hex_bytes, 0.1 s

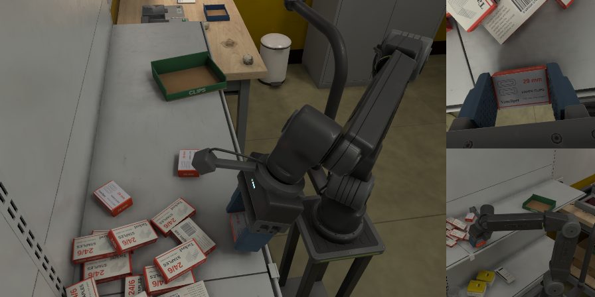R 41 442 312, -37 93 -6, -16 0 99, 55. Camera 474, 1 68 74, 100 -2 0

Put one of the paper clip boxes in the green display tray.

83A90A7BE7D97D189D85A
